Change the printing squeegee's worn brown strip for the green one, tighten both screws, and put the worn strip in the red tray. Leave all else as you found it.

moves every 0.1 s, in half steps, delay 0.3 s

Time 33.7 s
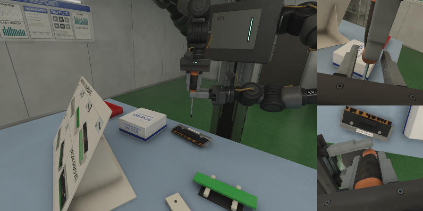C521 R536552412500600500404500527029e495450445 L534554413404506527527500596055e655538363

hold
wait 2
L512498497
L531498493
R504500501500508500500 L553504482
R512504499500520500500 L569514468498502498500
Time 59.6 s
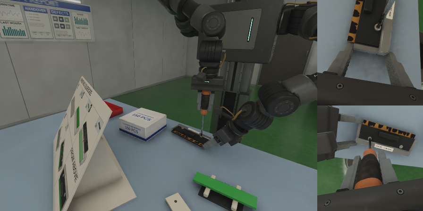C521 R546567397500600500400500509029e511460433 L553601390458579545573500568058e635513352

R500504500500376498500e496504501
R500504502500376498500e500500500
R502504502500374500500e498508498
R502504502500374500500
R500504502500374500500e502500500
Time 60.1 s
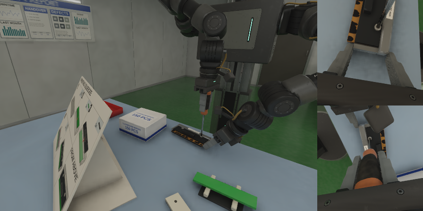C521 R546567397500600500448500414029e511460433 L553601390458579545573500568058e635513352

R500502502500382498500
R500494502500422500500
R500484502500478500500
R500484500500538500500
R500492500500582500500
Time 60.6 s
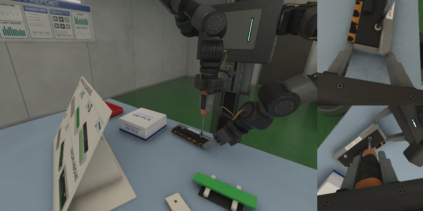C521 R546567397500600500550500413029e512459433 L553601390458579545573500568058e635513352

R500498500500608500500
R498498498500620500500
R498500498500624500500
R498500500500624500500
R498500500500624500500e488522501
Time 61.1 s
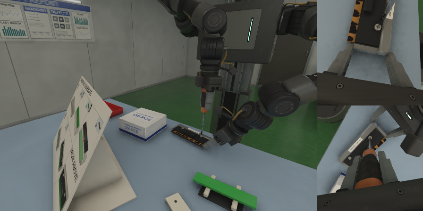C521 R547565397500600500498500400029e508462434 L553601390458579545573500568058e635513352

R498500500500626500500
R498498500500624500500
R500500502500624500500
R498500502500624500500e496512501
R498500502500624500500e502498500
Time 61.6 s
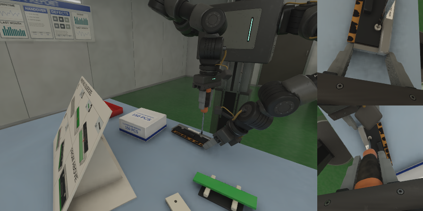C521 R546565397500600500409500459029e504469434 L553601390458579545573500568058e634512352

R500498502500626500500e504494499
R500498502500624500500e502498500
R501498504502624500500e500500500
R500498502502624500500e500498500
R500500502500626500500e502498500
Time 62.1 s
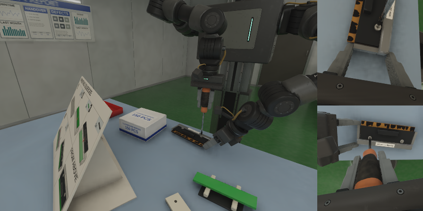C521 R546565398500600499430500572029e504471434 L553601390458579545573500568058e635513352

R500500502500626500500e502498500
R502498502500624500500e500498500
R502498500500624500500e500498500
R502500502500624500500e498504500
R502500500500616500500e500498500
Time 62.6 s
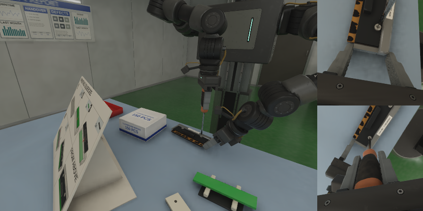C521 R546564398500600500534500594029e504470434 L553601390458579545573500568058e635513352

R500500500500574500500
R500498500500530500500
hold
hold
hold
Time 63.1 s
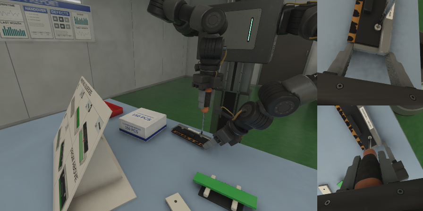C521 R546564398500600500590500543029e504471434 L553601390458579545573500568058e635513352

R500512500
R500522502500492500500
R500518502500456500500e507500496
R498506500500416500500e510480498
R498504500500390500500
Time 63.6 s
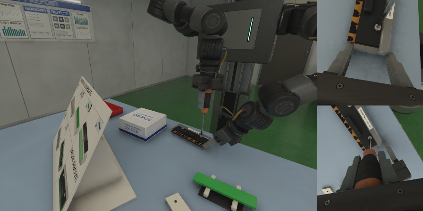C521 R546567398500600500590500544029e504472434 L553601390458579545573500568058e635513352

R498504500500380500500
R498504500500374500500e516468498
R500504500500374500500
R500504500500374500500
R500504500500372500500
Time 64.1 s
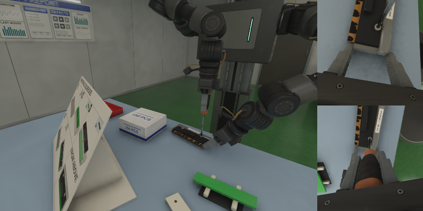C521 R546567398500600500519500598029e507466434 L553601390458579545573500568058e635513352

R500504500500374500500e512488497
R500504500500374500500
R500504500500374500500e502498500
R500504500500374500500e500510498
R502504500500374500500
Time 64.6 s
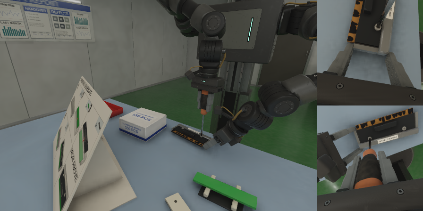C521 R546567397500600500414500551029e511460433 L553601390458579545573500568058e635513352

R500504500500374500500e502506498
R502504500500374500500
R500504500500374500500e496504501
R500504502500376500500e496504501
R500504502500374498500e498502500
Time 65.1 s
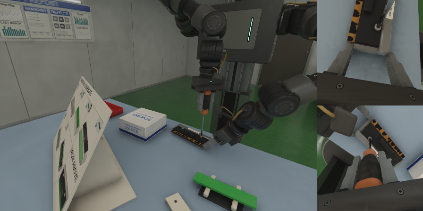C521 R546567397500600500417500445029e511460433 L553601390458579545573500568058e634513352

R500504502500374500500e500506498
R502504502500372500500
R502504502500374500500e502508498
R500502502500382500500
R500494502500424500500
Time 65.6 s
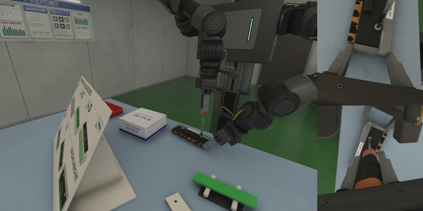C521 R546567397500600500502500400029e511460433 L553601390458579545573500568058e635513352

R500484502500476500500
R500484500500536500500
R498490498500582500500
R498498498500608500500
R500500498500620500500
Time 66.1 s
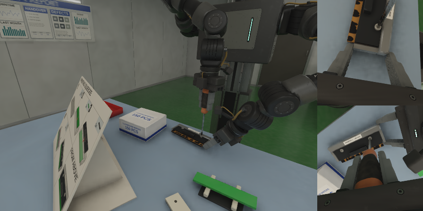C521 R547564398500600500538500407029e511458433 L553601390458579545573500568058e635513352

R500500500500624500500
R498500500500624500500
R498500500500624500500e486518503
R498500500500624500500
R498498500500624500500
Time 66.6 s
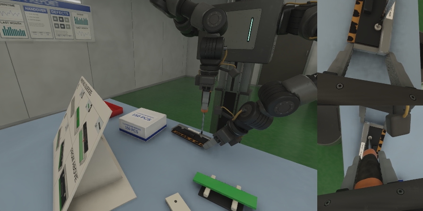C521 R546564397500600500445500416029e506466434 L553601390458579545573500568058e635513352

R500498502500624500500
R500500502500626500500e496506501
R498500502500626502500
R498498502500624502500e502494500
R500500502500624500500e500498500
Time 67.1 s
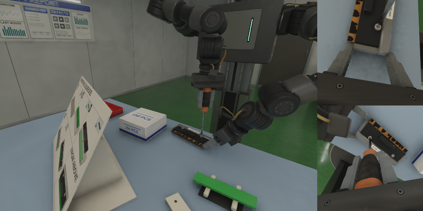C521 R546564397500600500403500524029e504471434 L553601390458579545573500568058e635513352

R500498502500624500500e504492499
R501500504500624500500e498502500
R500498502500624500500e502498500
R500500502500626500500e500500500
R500498502500624500500e500500500
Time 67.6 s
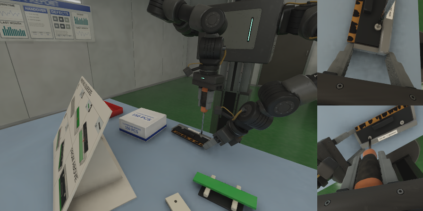C521 R546564398500600500468500595029e504470434 L553601390458579545573500568058e635513352

R502500502500624500500e498502500
R502498502500624500500e500500500
R502498500500616500500e502496500
R502498500500576498500
hold
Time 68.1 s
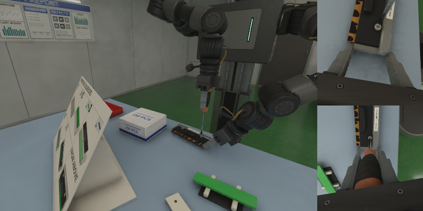C521 R546564398500600500571500570029e504471434 L553601390458579545573500568058e635513352

R500500502500506500500
hold
R500500500
R500506500
R498518500
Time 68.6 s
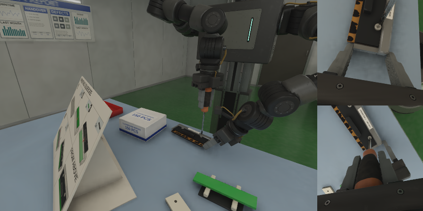C521 R546564398500600500591500542029e504471434 L553601390458579545573500568058e635513352

R498520500500492500500
R498512500500478500500
R498504502500448500500e508486498
R498504502500412500500
R498506500500386500500
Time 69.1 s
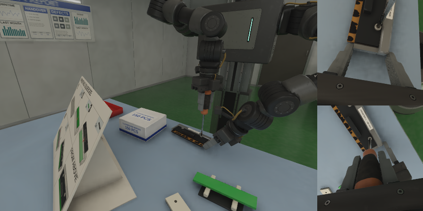C521 R546567398500600500588500548029e504472434 L553601390458579545573500568058e635513352

R498506500500376502500e518472496
R500506500500374502500
R498506500500374502500
R498506500500374500500e520470497
R498506500500374500500
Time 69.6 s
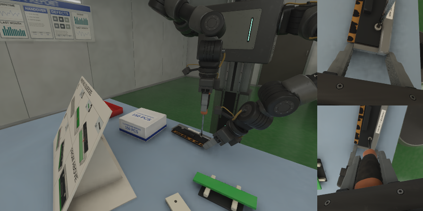C521 R546567398500600500511500599029e507465434 L553601390458579545573500568058e634513352

R500506500500374502500e514488497
R500506500500372502500e507502496
R500506500500374500500e502506498
R500506500500376500500e502506498
R500506500500374500500
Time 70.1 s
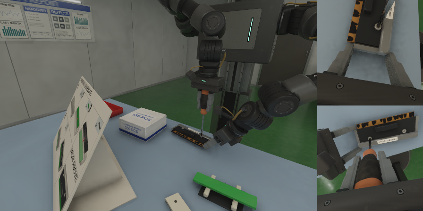C521 R546567397500600500410500544029e511460433 L553601390458579545573500568058e634513352

R500506500500374500500e503506497
R500506500500374500500e502508498
R500506500500374500500e500508498
R500498502500402500500
R500484502500448500500
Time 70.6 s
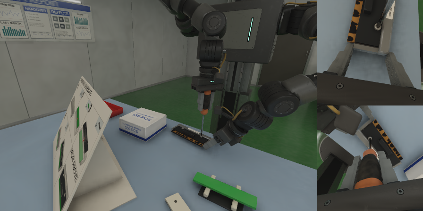C521 R546567397500600500415500448029e511460433 L553601390458579545573500568058e634513352

R498476500500508500500
R498480500500564500500
R497488505500598500500
R492492508500608500500
R487494513500610500500
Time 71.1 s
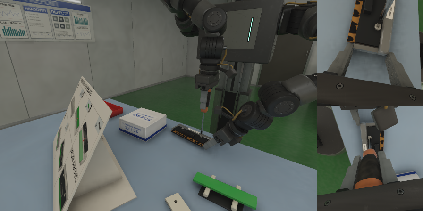C521 R546563397500600500423500436029e510459434 L553601390458579545573500568058e635513352

R482496519500612500500
R477498526500612500500e463516517
R470498531500610502500e462502521
R467500536500610502500e458504524
R466500539500612500500e455512527
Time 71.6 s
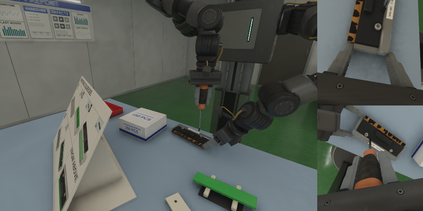C521 R541562402500600500404500529029e501464437 L553601390458579545573500568058e635513352

R466504539502610500500e455518527
R466504539502610500500e453520529
R471506533500610500500e457518528
R476506530500612500500e465520525
R481506523500612500500e479502517
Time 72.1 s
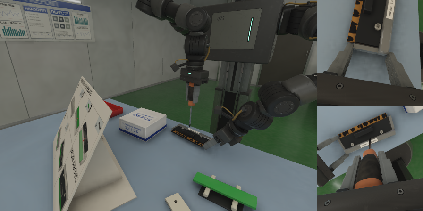C521 R533563411500600500462500592029e490467444 L553601390458579545573500568058e635513352

R487506515500610500500e488494511
R494508510502610500500e497506503
R499508506502612500500e496516501
R498506502500588500500
R498502502500544500500
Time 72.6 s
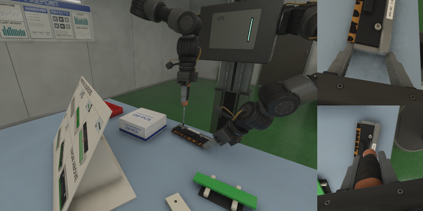C521 R529565416500600500565500576029e484469448 L553601390458579545573500568058e635513352

R500500500500512500500
hold
hold
R500500500
R500504500
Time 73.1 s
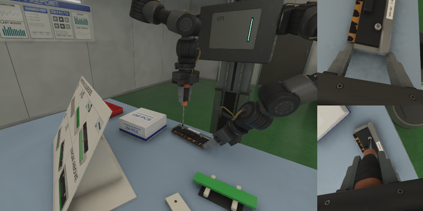C521 R529565416500600500585500553029e484471448 L553601390458579545573500568058e635513352

R500512500
R500518500500496500500
R500514500500468500500
R500506500500434500500
R500506500500404500500
R498506500500386500500e507484496
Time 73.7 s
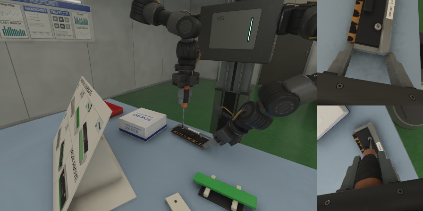C521 R529568416500600500580500560029e484473448 L553601390458579545573500568058e634513352

R498504500500376500500
R498504500500374500500
R500504498500374500500e507482496
R500504498500374500500
R500504498500374500500
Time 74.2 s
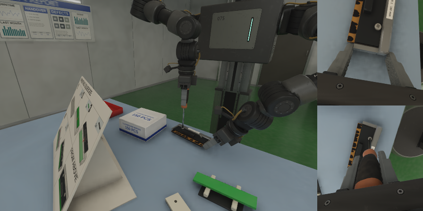C521 R529568416500600500494500600029e485469447 L553601390458579545573500568058e635513352

R500504500500374500500e509482496
R500504500500374500500
R500504500500376500500e517480492
R500504498500374500500
R500504498500374500500
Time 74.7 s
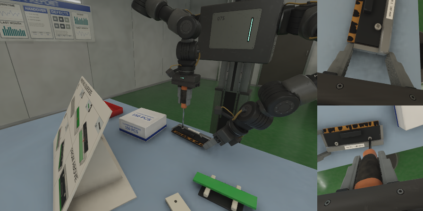C521 R529568415500600500412500548029e488464446 L553601390458579545573500568058e635513352

R500504500500374500500e515478494
R500504500498374500500
R502504500498374500500
R502504500500374500500
R500504500500374500500e503500497
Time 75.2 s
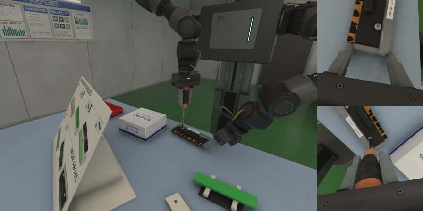C521 R529568415500600500425500434029e492458445 L553601390458579545573500568058e635513352

R500504500500376500500
R500504502500376498500
R500502502500382500500
R500494502498424500500
R500484500500476500500
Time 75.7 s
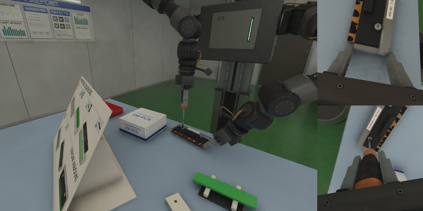C521 R529568415500600501516501401029e494456444 L553601390458579545573500568058e635513352

R500484498500536500500
R500492500500582500500
R500498498500610500500e487510505
R498500498500620500500
R500500498500624500500
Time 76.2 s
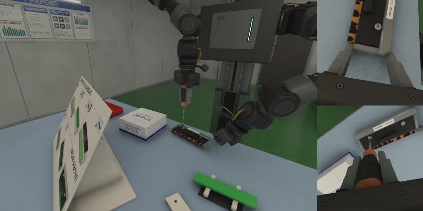C521 R529565415500600500540500408029e494454445 L553601390458579545573500568058e635513352

R498498500500624500500
R498498500500624500500e487516505
R498500500500624500500
R500500502500626502500
R500500502500624502500
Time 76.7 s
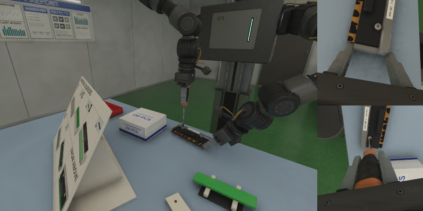C521 R529565415500600500438501421029e490459446 L553601390458579545573500568058e635513352

R498498500500624500500e491514504
R498500502498624500500
R498500502500626500500
R500500502500626500500
R500498502500624500500e496514501
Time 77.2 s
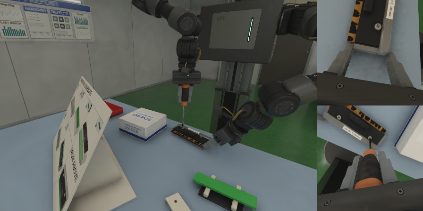C521 R528565415500600500405500532029e487463447 L553601390458579545573500568058e635513352

R500498502500624500500e500502500
R502500502500622500500
R502500502500624500500e496512501
R500500502500626500500
R500498502500624500500
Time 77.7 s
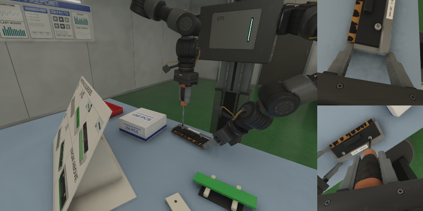C521 R529565416500600500476500597029e485467448 L553601390458579545573500568058e634513352

R502498502500624500500e496516501
R502500502500616500500e502506498
R502500500500576500500
R500500500500532500500e500496500
hold
